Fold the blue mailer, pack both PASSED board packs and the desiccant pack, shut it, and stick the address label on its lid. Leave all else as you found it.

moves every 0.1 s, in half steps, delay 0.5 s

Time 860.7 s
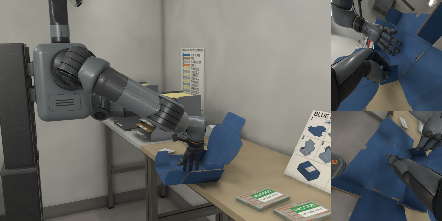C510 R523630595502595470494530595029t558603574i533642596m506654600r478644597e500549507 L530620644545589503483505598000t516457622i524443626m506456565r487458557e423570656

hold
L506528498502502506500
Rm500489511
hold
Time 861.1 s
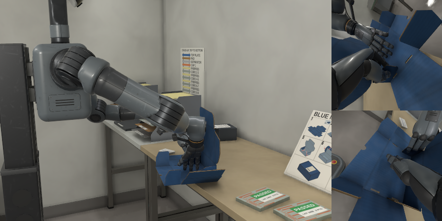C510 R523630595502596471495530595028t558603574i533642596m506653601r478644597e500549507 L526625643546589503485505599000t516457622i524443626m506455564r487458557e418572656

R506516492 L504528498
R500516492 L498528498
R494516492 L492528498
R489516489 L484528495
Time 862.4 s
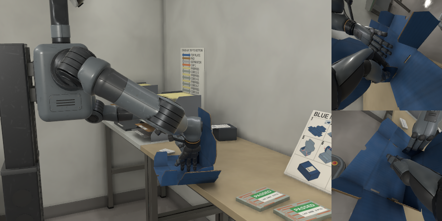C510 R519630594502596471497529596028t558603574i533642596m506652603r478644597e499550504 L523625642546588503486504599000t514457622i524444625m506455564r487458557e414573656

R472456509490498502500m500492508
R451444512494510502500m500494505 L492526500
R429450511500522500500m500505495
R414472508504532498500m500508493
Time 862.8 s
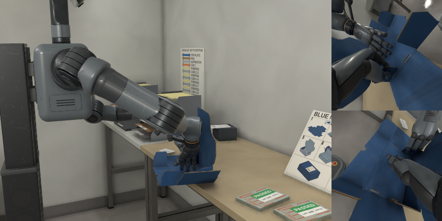C510 R519630594502596471497529596027t558603574i533642596m506652603r478644597e499550504 L523625642546589503486504599000t514457622i524444625m506455564r487458557e414573657

R404490505508538498500m500509491
R402498503508540500500m500505494
R400500501508540500500m500503496
R400504505508540498500m500503496e458552496
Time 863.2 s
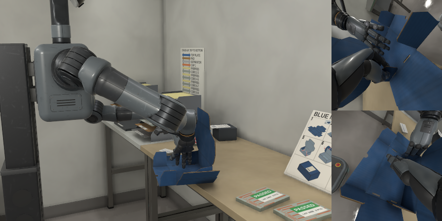C510 R512622595501595468499532595023t558603574i533642596m506643612r478644597e500548503 L523625642546589503486504599000t514457622i524444625m506455564r487458557e413573657

R401508509510542498500e452556506
R407522519510540497500
R412536530510540495500
R420546536510540493500
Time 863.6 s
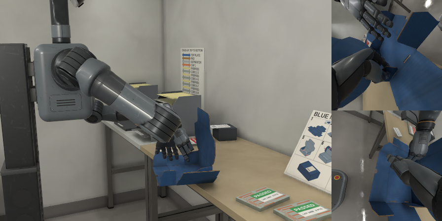C510 R492618597494596474525526593027t558603574i533642596m506650605r478644597e494555497 L523625642546589503486504599000t514457622i524444625m506455564r487458557e413573657

R426552540508538492500
R446564543508534492500e437540553
R472576543506528494500e449526550
R496572536504520496500e464516538
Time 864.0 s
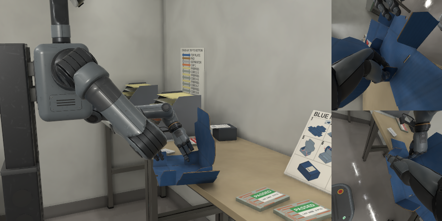C510 R470620599490598484553519583027t558603574i533642596m506650605r478644597e483568498 L523625642546589503486504599000t514457622i524444625m506455564r487458557e413573657

R511556527502512498500e479508527
R529532517502506500500e499500512
R540510510
R530488503
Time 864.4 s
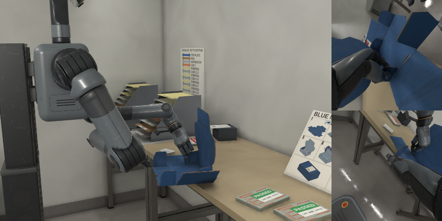C510 R454632608493600494576510565027t558603574i533642596m506650605r478644597e468580509 L523625642546589503486504599000t514457622i524444625m506455564r487458557e413573657

R516472503
R512464503r500501499
R518460503r500503497
R524460503
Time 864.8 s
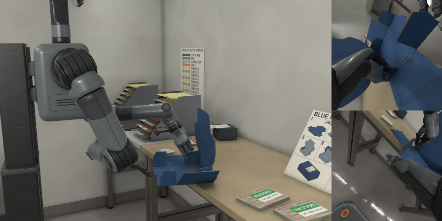C510 R456644614494600496582507556027t558603574i533642596m506650605r478644597e463582515 L523625642546589503486504599000t514457622i524444625m506455564r487458557e413573656

R530462503
R536466506r499505494e522488503
R540474506r499506493
R542482508r499507492
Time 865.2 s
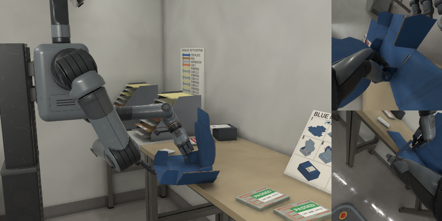C510 R459639614493600497582507556027t558603574i533642596m506650605r479641601e465581515 L523625642546589503486504599000t514457622i524444625m506455564r487458557e413573657

R542490508r499509490 L494526500502502504500
R538494506r499508491 L496524500502500494500
R532494504 L500522498505500482500
R528496503r499507491 L498522498507500470500
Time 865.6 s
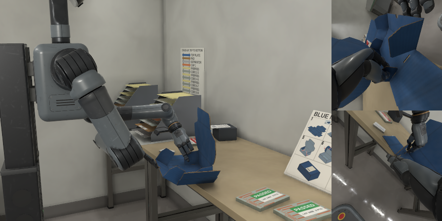C510 R463631615494600497582507556027t558603574i533642596m506650605r479638603e468579515 L523625642546589503486504599000t513457622i524444625m506455564r487458557e413573656

R524498505 L494522500508500462500
R520498505r499507490 L490522500508502462500
R516498503 L492522500508502464500
L492520502507500470500
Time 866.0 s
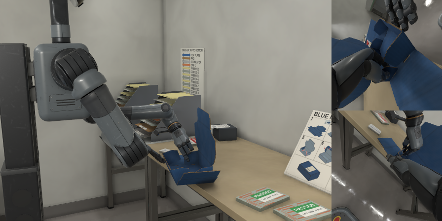C510 R470628616494600497582507556027t558603574i533642596m506650605r478643599e471578515 L523625642549587504485504599000t514457622i524444625m506455564r487458557e412574656

Rr499506492 L492520502507500476500
Rr499506491 L494518502507502480500
L494516502505502484500t507475489i498523488m500500499r500499499
Rr499507490 L494514502503500488500
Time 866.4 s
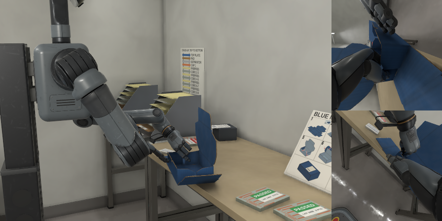C510 R473628617493600497582508556027t558603574i533642596m506650605r478644598e472577515 L523625642570571507486504599000t514459623i524445625m506455564r487458557e402578653

Rr499506491 L494514502504500490500
hold
hold
Lt505473488
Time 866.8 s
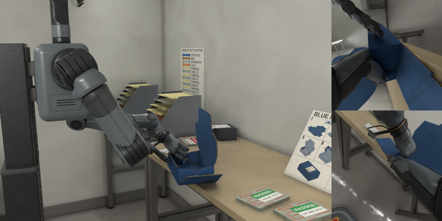C510 R474627617493600497582508556027t558603574i533642596m506650605r478644598e472577515 L523626641583555510487503599000t513459623i524446624m506455564r487458557e396580649

Rr500504494
R502498498
R485496477500496498500r500505495
R471496448498492498500r499505495e504500452
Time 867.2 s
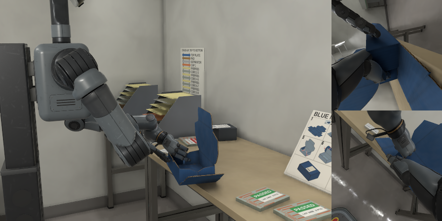C510 R474627617493600497582508556027t558603574i533642596m506650605r478644596e472577515 L523625642586550511486502599000t514460623i524446624m506455563r486457556e394580648

R484492423498484500500r500501499e518488423
R509488408496476504500r501496506e529472401
R523486403496472504500r501495507e531456391
R529486401496470504500e530444389
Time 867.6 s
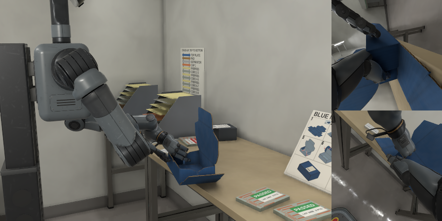C510 R474627616493600497582507556027t558603574i533642596m506650605r478645594e472577515 L523625642585551511486502599000t514460623i524446624m506455563r486457556e395580648

R527486401494470504500e523434393
R527484401494472504500e515422399
R527484401496472504500e507412402 Li498521489
R527486403496472502500e503404408
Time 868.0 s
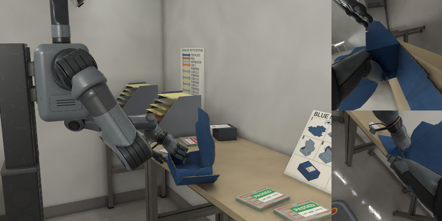C510 R471625601494600495575508565027t558603574i533642596m506650605r478648591e475574499 L522625642586550511486502599000t513460623i524447624m506455563r486457556e394580648

R527486403494472502500
R529486403494472504500
R535486406494472504500
R543490408494470504500
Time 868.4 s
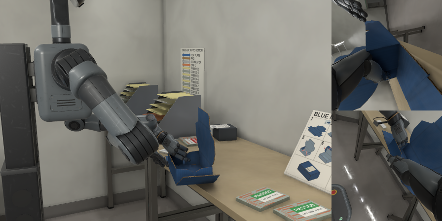C510 R477622579493599490559512580027t558603574i533642596m506650605r478644597e480560475 L523625642586551511486502599000t513460623i524447624m506455563r486457556e394580648

R554494415494468502500
R566496421492468502500 Lt507473487i498521490
R572498425492468502500
R574498430492468502500
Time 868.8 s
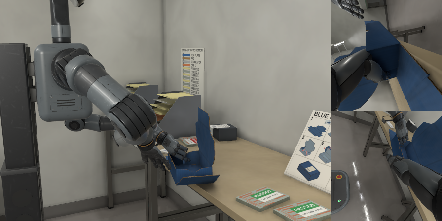C510 R482618557494599486540515590027t558603574i533642596m506650605r478644597e479538457 L523625642586551511486502599000t513460623i524447624m506455563r486457556e394580648

R581498440492470502500
R588498458494472500500
R595498489496478500500
R599496515496484502500m500503497
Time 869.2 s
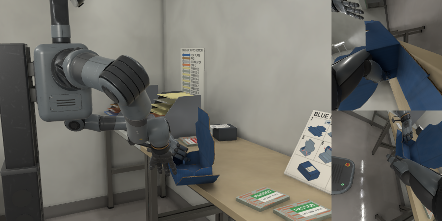C510 R493616538497598481517519597027t558603574i533642596m506650605r478644597e476516450 L522625642586550511486502599000t513460623i524447624m506455563r486457556e394580648

R596490537496488502500m500503496e556518549
R584486550498490500500e552514551 L496516500
R547480564
R512472577m500503496 Lt505473488i498525486
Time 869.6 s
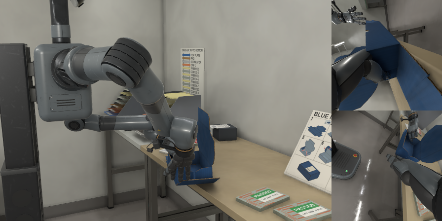C510 R510615524502597477495523597027t558603574i533642596m506650605r478644597e478508452 L522625642586550511486502599000t514460623i524447624m506455563r486457556e394580648

R490470578
R488468578m500500499
R486476577m500500501 Li498522488
R488484578
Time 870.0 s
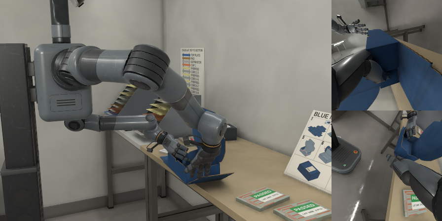C510 R530613530503597475484525596027t558603574i533642596m506651604r478644597e489512462 L523625642586550513484502599000t515462624i524446625m506455563r486457556e394580648

R489496566
R493502552m500500499e520506535
R497504530m500499500
hold
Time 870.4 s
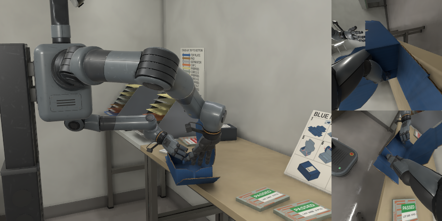C510 R531607546504597475484525595028t558603574i533642596m506653601r478644597e495513468 L522625642585551511486502599000t514460623i524448624m506455563r486457556e394580648

Rm500499500
Rm500499500
Rm500503496
hold
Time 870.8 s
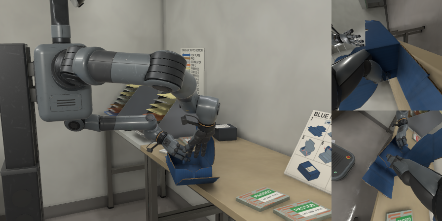C510 R528605560504597475484525595028t558603574i533642596m506653602r478644597e500515476 L522625642585551511486502599000t514460623i524448624m506455563r486457556e394581648

R502502504
hold
hold
R502502502
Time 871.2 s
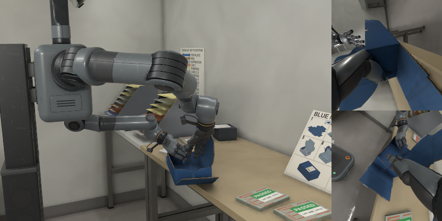C510 R528605561504597475485525596026t558603574i533642596m506648607r478644597e501515477 L522625642585551511486502599000t514460623i524448624m506455563r486457556e394581648

hold
hold
Rt503498501i500499502
Rt518482511i499493509m500498501r500498502
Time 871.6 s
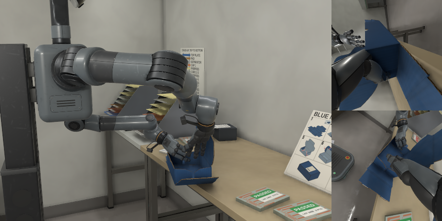C510 R528605562504597475485525596026t558603574i533642596m506649606r478644597e501515477 L522625642585551511486502599000t514460623i524448624m506455563r486457556e394581648

Rt521454529i497478520m500483511r501489510
Rt501425543i496469523m500467516r503476519
Rt459410540i497476516m500464514r503470520
Rt444427523i498486508m500478507r502479512
Rt452457505i499492504m500488502r502485506
Rt476479497r501492503 Lt507474488i498521489
Rt489490497
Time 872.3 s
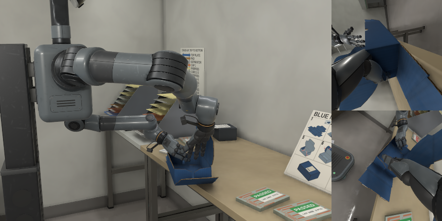C510 R528605562504597475485525596036t574587584i532635605m506645611r478641600e501515477 L522625642585551511486502599000t514460623i524448624m506455563r486457556e394581648

hold
Rt497505501i500498501m500499500r500498500
R489494519504504500500t499504501i499495501m500495500r500495500
R470484545512510503500
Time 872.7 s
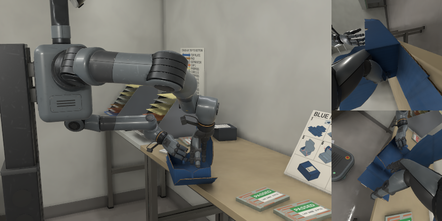C510 R528605562504597475484525596096t528497625i529610622m506610625r482612619e501515477 L522625642585551511486502599000t514460623i524448624m506455563r486457556e394581648

R471488553518510503500t500505500i500496500m500495500r500496500
R488500545518504503500t500507500i500498499m500495500r500496500
R498512542518500503500m500495500r500496500
R500520540518500503500t500506500m500495500r500496500
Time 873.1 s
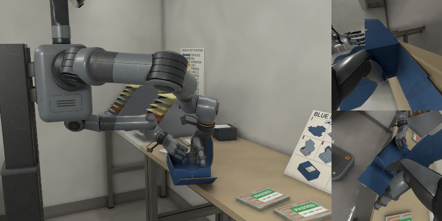C510 R528605562504597475485525596096t518487622i529606623m506607624r482607621e501515477 L522625642586551511486502599000t514460623i524448624m506455563r486457556e394581648

R498526538518500503500t500507500i500498499m500495500r500496500
R500528534516500501500t500507500i500495500m500495500r500496500
R501530530510500500500t500507500i499494500m500495500r500496500
R501532526t500506500i499494500m500495500r500496500
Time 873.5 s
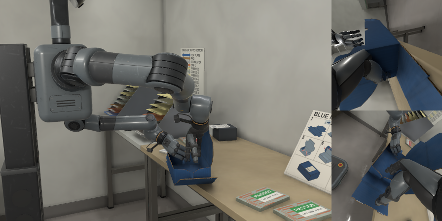C510 R523603571501599486490514598087t517496623i528598626m506600624r483601621e501517478 L522625642586551511486502599000t514460623i524448624m506455563r486457556e394581648

R503532522t500506500i499495500m500495500r500496500
R503532518t500505500i499494500m500495500r500495500e505516522
R501532514t500504500i499495500m500495500r500495500e503512518 Lt507473488
R501532512t500504500i499495500m500495500r500495500
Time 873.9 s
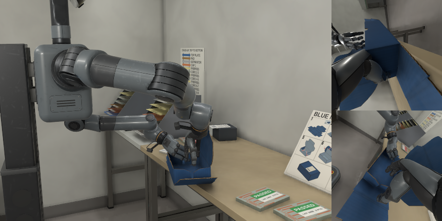C510 R523608580500600499489501599074t517504623i528595625m506594624r483596621e501523480 L522625642586551511486502599000t514460623i524448624m506455563r486457556e394581648

R502528510t500504500i499495500m500495500r500495500
R503524510i500495500m500495500r500495500
R506524506500502496500t500503500i500495500m500495500r500495500
R508524504502500494500t499503500i500495500m500495500r500495500
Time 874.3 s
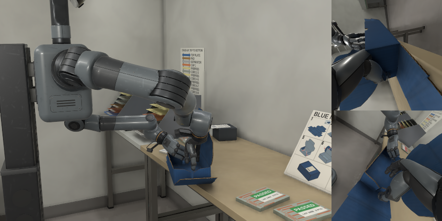C510 R523615584499600500489500599061t517511623i527588625m506588624r483591621e503528485 L522625642585551511486502599000t514460623i524448624m506455563r486457556e394580648

R510522500503500488500i500495500m500495500r500495500
R514518499501500480500t500503500i500495500m500495500r500495500
R512516499501500474500t500503500i500495500m500495500r500495500
R512514497503500470500t500503500i500495500m500495500r500495500
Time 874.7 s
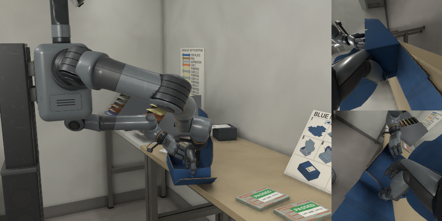C510 R523621586500600500489500599050t517515623i527581625m506582624r484584621e503531489 L522625641586551511486502599000t514460623i524448624m506455563r486457556e394580648

R512512497506500468500t500503500i500495500m500495500r500495500
R512510495506500464500t500503500i500495500m500495500r500495500
R512508497504500462500t500503500i500495500m500495500r500495500
R510506497504502462500t500504500i500495500m500495500r500495500
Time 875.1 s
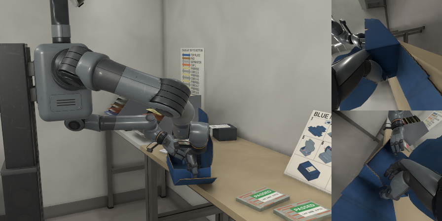C510 R525625586509600501489500599041t517518623i526575625m506576624r485578621e502535488 L522625641586551511486502599000t514460623i524448624m506455563r486457556e394580648

R510504497504502464500t500504500i500495500m500495500r500495500
R508504496504500464500t500504500i500495500m500495500r500495500
R506504496504500466500t500504500i500495500m500495500r500495500
R502504498503500470500t500504500i500495500m500495500r500495500
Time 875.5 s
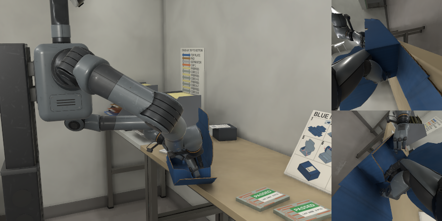C510 R528628585532595504489499599032t517521623i526569625m506570624r485572621e495545483 L522625641586551511486502599000t514460623i524448624m506455563r486457556e394580648

R502502500503500476500t500504500i500495500m500495500r500494500 Lt508472487
R500500500501500482500t500504500i500495500m500495500r500494500
R500498500501500488500t500504500i499495500m500495500r501494500
R502498500500500492500t500504500m500500499r501494500
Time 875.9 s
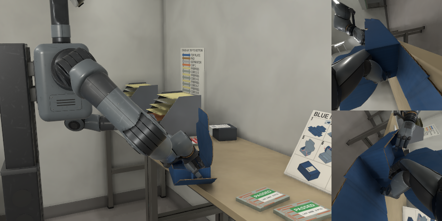C510 R531628584556583506490500599021t517526623i525563625m506563625r486566621e483559478 L522625641586551511486502599000t514460623i524448624m506455563r486457556e394580648

R502498498t500505500i500500499m500501499r501494500
R504496498t500505500r500500499
Rt500505500
R504498500t500505500
